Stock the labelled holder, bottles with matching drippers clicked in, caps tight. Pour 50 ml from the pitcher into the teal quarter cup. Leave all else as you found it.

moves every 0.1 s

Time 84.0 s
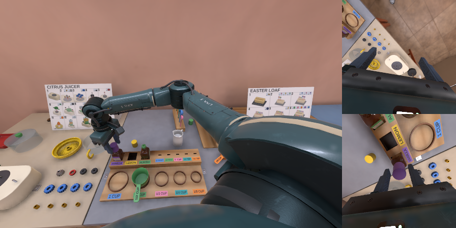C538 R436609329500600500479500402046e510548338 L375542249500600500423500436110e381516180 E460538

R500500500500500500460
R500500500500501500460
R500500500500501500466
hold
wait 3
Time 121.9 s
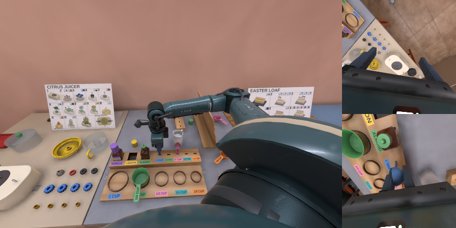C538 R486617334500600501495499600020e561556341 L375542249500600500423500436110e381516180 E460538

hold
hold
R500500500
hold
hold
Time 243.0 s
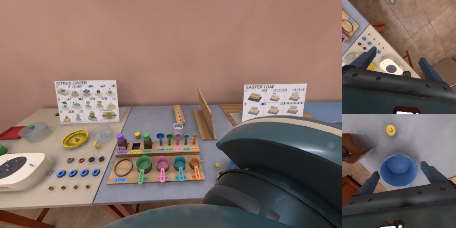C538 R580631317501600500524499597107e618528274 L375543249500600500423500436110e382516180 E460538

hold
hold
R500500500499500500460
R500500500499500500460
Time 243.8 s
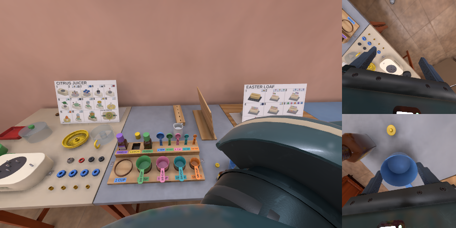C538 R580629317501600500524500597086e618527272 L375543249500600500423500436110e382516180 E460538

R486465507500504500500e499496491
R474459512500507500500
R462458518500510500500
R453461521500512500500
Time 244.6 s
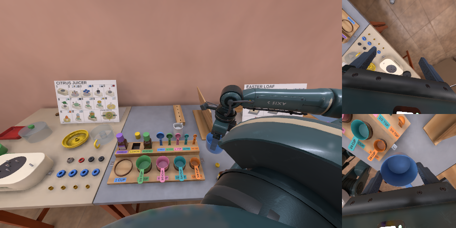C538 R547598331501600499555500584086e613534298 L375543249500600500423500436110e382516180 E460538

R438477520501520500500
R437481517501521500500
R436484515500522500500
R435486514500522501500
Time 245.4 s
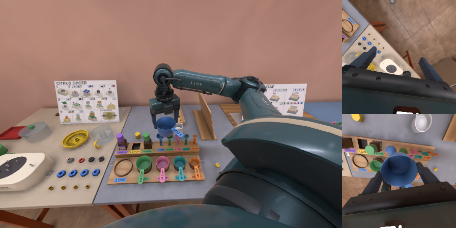C538 R492586342501600499594499534086e565546341 L375543249500600500423500436110e382516180 E460538

R433506495501521501500e436501513
R435511489501520501500e437505506
R438517483500519501500
R443527477500518500500
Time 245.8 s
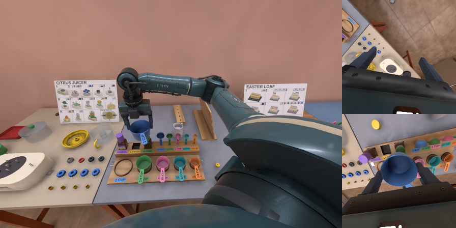C538 R464589338501600499600499505086e537548345 L375542249500600500423500436110e382516180 E460538

R450536471500516500500
R460541469501515501500
R471546468501513501500
R481546473500510501500
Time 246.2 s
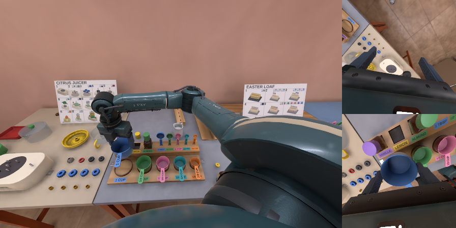C538 R446606325501600500598499483086e519556340 L375543249500600500423500436110e382516180 E460538

R489543480499507501500
R496534488500504500500
R499524494500502500500
R500513498
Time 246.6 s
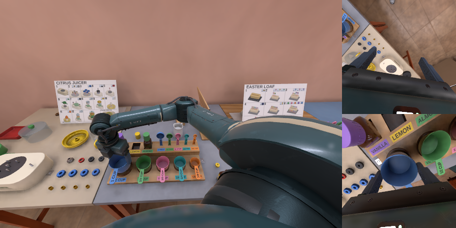C538 R443621320501600500597499476086e516564337 L375543249500600500423500436110e382516180 E460538

R500506499500501500500
R500501500
hold
hold
R500500501499500501500
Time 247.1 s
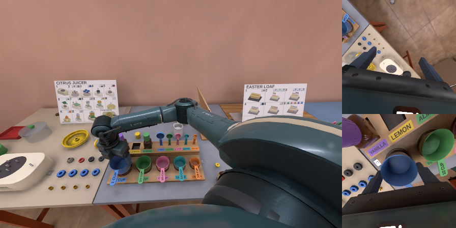C538 R443622319501600500597499475086e516564337 L375543249500600500423500436110e382516180 E460538

R500500502497500502500
R500501501496500502500
R501503501
R501505500
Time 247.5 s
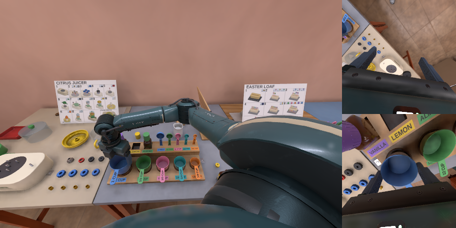C538 R443623320499600496597500475086e517565337 L375543249500600500423500436110e382516180 E460538

R500505500
R500505500
R500505500
R500506500
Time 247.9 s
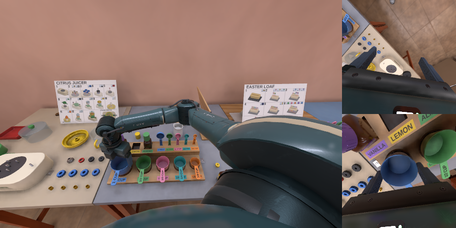C538 R443625320499600496597500475086e518566337 L375543249500600500423500436110e382516180 E460538

R500505500
R500499500
R500499500
hold
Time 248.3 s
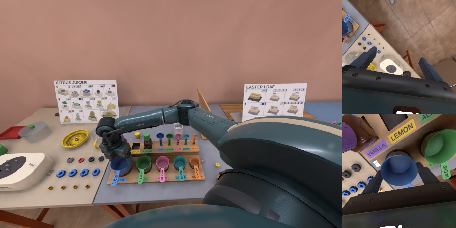C538 R443625320499600496597500475086e517566336 L375543249500600500423500436110e382516180 E460538

hold
hold
hold
R500500500500500500511
hold
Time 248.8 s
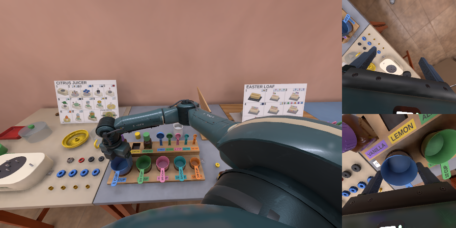C538 R443626320499600496597500475091e517566337 L375543249500600500423500436110e382516180 E460538

hold
hold
R500499500500500500460
R500493501500499500460
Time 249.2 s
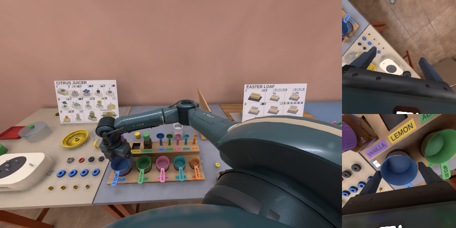C538 R443625320499600496597500475090e517566337 L375543249500600500423500436110e382516180 E460538

R502485501500498500462
R516481504501492500500
R533482508502483500500
R548487509504472500500
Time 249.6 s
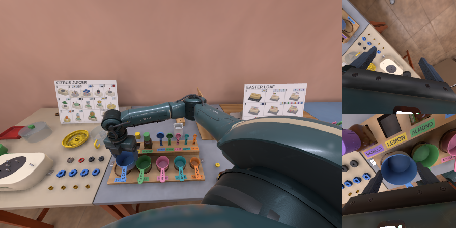C538 R452618322499600498600501493086e524563340 L375543249500600500423500436110e382516180 E460538

R554491508505463500500
R557496506505459499500
R551497504505457500500
R545497502505457502500
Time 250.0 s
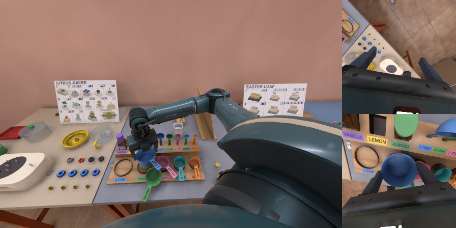C538 R474616324497600505586500551086e545558343 L375543249500600500423500436110e381516180 E460538

R542497501504457503500
R540497499503457504500
R540498498503457504500
R540499496502458503500
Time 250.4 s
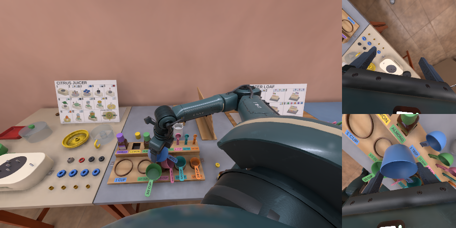C538 R490612325485599506539500592085e569553340 L375543249500600500423500436110e382516180 E460538

R542504495501457502500
R542507493499457503500
R541506492498457503500
R541504492498457503500
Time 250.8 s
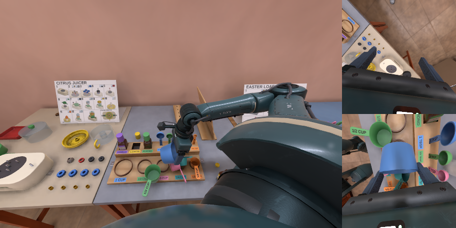C538 R506612322477597495477499597084e591546328 L375543249500600500423500436110e382516180 E460538

R541502492498457503500
R543501490497457503500
R544500489496457502500
R549502488495457501500e520491473
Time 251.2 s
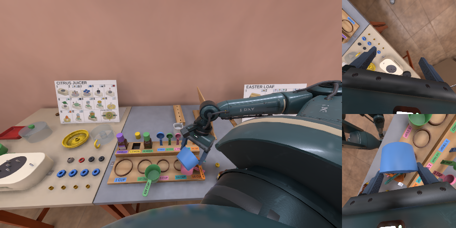C538 R524611318480595478424499565084e605539313 L375543249500600500423500436110e382516180 E460538

R550500488495457501500e517493474
R555497483494459499500e516492472
R564499478492462493500
R553498484493469496500
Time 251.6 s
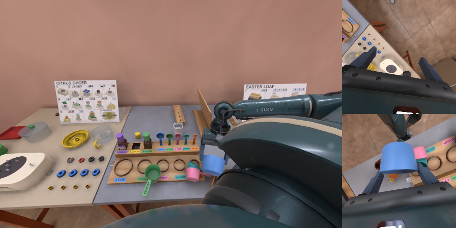C538 R546609311495593464401499511085e612535300 L375542249500600500423500436110e381516180 E460538

R542496488495477499500
R529497491498486499500
R520498493499492499500
R510499497499496499500
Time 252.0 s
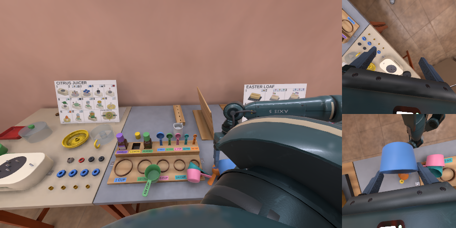C538 R558608307503592461400500492084e615531291 L375543249500600500423500436110e382516180 E460538

hold
R500500501
hold
hold
R500495500
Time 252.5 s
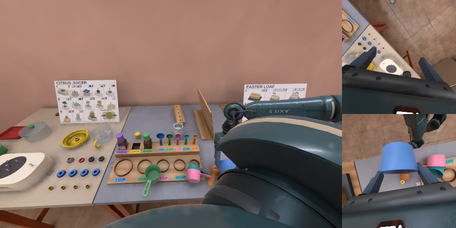C538 R558608307504592461400500492084e615530291 L375543249500600500423500436110e382516180 E460538

R500488500
R500479500
R501472501501500500500
R505471508505504500500e504502482
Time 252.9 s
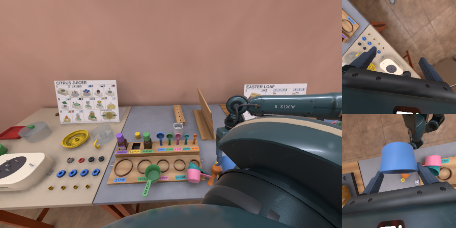C538 R558600308503592462400500492084e616529287 L375543249500600500423500436110e382516180 E460538

R510475516510508499500
R513484521513510499500
R515493523514510498500
R515499524514511497500
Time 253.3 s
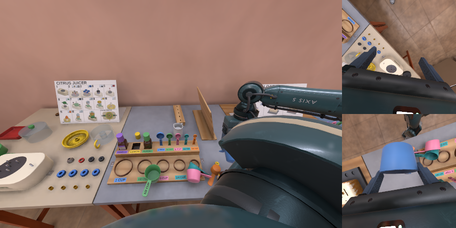C538 R563593316501598478400502506084e618529278 L375543249500600500423500436110e382516180 E460538

R514502523514511497500
R513504521515511496500
R513505519515511495500
R512506518514511495500e501501491
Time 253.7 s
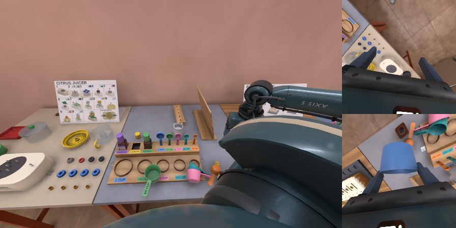C538 R569594325505600499403505523084e618528272 L375543249500600500423500436110e382516180 E460538

R512506517514511495500e500502493
R512507517514511494500
R512507516513511493500
R512508515513511492500
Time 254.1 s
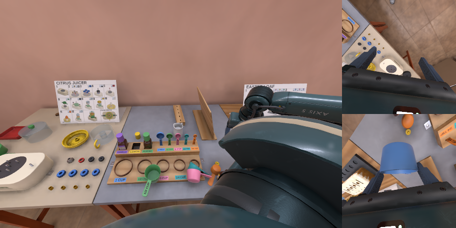C538 R574597332515597517409507540084e618528271 L375543249500600500423500436110e382516180 E460538

R512509515513511492500
R511510514512510492500
R511510513512510491500
R511510513511511490500e499506522
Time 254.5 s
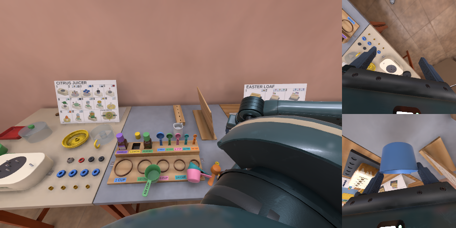C538 R579601338531590530417509555084e618528276 L375543249500600500423500436110e382516180 E460538

R511511513511511490500e497508526
R512513513511511490500e495508529
R512514511510511489500
R511515511510511489500
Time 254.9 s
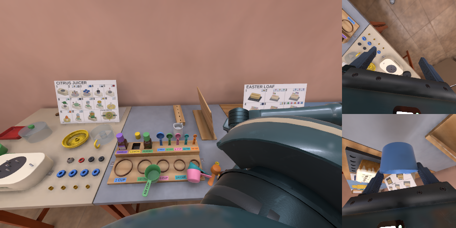C538 R584607343549579537429511570084e616531288 L375543249500600500423500436110e382516180 E460538

R511518510509511489500
R511523509508511489500
R510527509508510489500
R507528507505507492500
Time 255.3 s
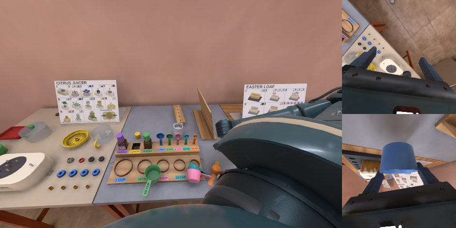C538 R589616348567564537444512582084e609537306 L375543249500600500423500436110e382516180 E460538

R504526505502504496500
R502521502
R501515500500500500500
R500507500
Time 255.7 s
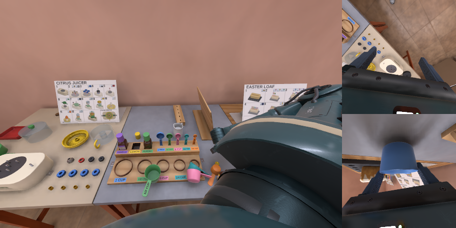C538 R590625349571560536447513584084e604541314 L375543249500600500423500436110e382516180 E460538

R500502500
hold
hold
R500501500
R500503499500500499500
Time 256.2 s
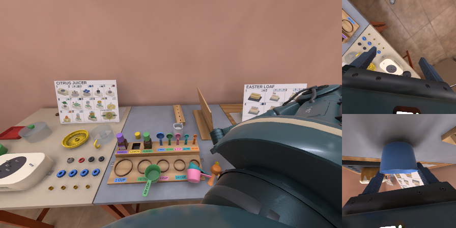C538 R590626349571560536447513584084e604541314 L375543249500600500423500436110e382516180 E460538

R500505499
R500505500
R500505500
R500505500
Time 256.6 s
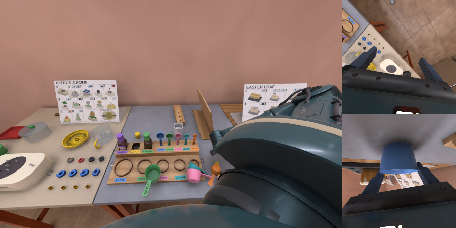C538 R590629349571560536447513584084e603542315 L375543249500600500423500436110e382516180 E460538

R500505500
R500500500
hold
hold
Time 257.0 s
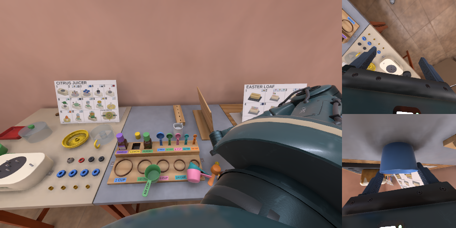C538 R591629349572560536447513584084e603542316 L375543249500600500423500436110e382516180 E460538

hold
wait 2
R500500500500500500522
hold
R499500500
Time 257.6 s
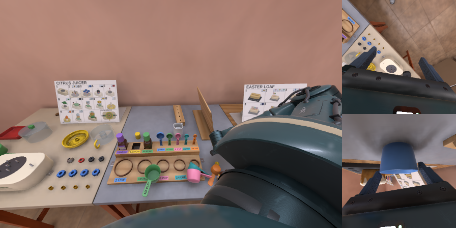C538 R590629349572560536447513584100e603542316 L375543249500600500423500436110e382516180 E460538

hold
hold
R498494499
R494486498
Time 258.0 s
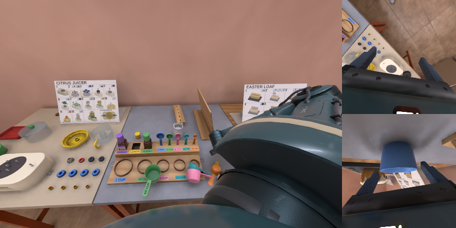C538 R590627349572560536447513584106e603542315 L375543249500600500423500436110e382516180 E460538

R494484497495498509500
R498487498487494522500
R501490499481491531500
R501492499479490534500e525477438
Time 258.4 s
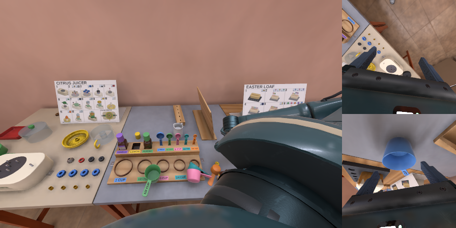C538 R589622348544586526436510576106e612533299 L375543249500600500423500436110e382516180 E460538

R501493500479490533500e515487453
R500492501481491529500e507494473
R501491501484493523500e503500488
R501492500488495516500
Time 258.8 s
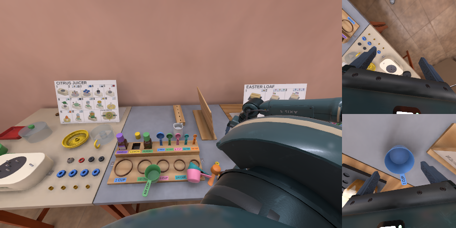C538 R589619348506600504425502566106e616530285 L375543249500600500423500436110e382516180 E460538

R501494499493497510500
hold
hold
hold
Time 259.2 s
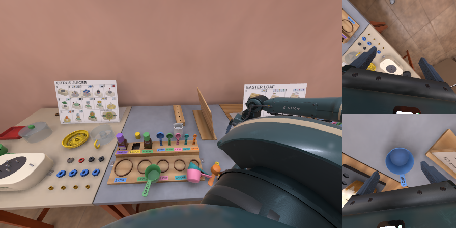C538 R589618348500600501424499565106e617531285 L375543249500600500423500436110e382516180 E460538

R499508500499501500500
R498516500499502500500
R498524500500503499500
R499527500500504499500
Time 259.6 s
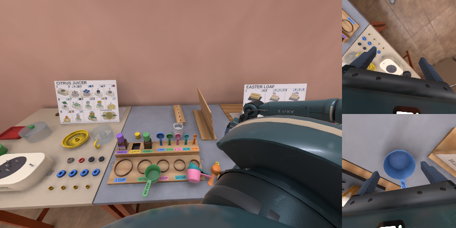C538 R589625348501600500426501567106e616531288 L375543249500600500423500436110e382516180 E460538

R499523499
R500516499
R500508499
R500502500
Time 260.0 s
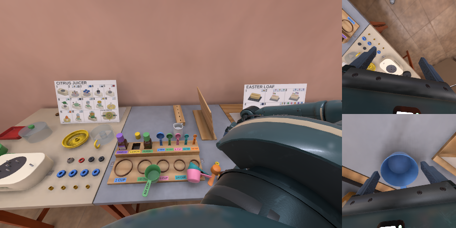C538 R588631348501600500427501568106e615533292 L375543249500600500423500436110e382516180 E460538

R500500500
hold
R500500500500500500460
R500500500500500500460
R500500500500500500460
R500500500500500500460
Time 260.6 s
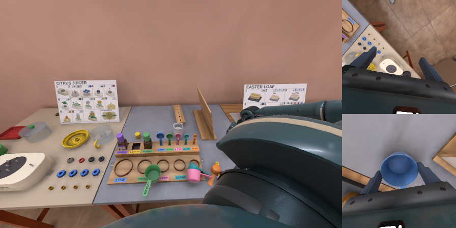C538 R589631348501600500427501568088e615533292 L375543249500600500423500436110e382516180 E460538

R500500500500500500490
R500500500500500500490
R500499500500500500490
R500492500
R499482500500501500500e503499490
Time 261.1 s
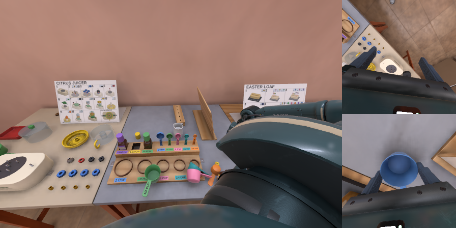C538 R588630347501600500427501568087e615532291 L375543249500600500423500436110e382516180 E460538

R495468500500504500500e505497483
R490456499500507500500
R481447496500512500500
R471444494500515500500
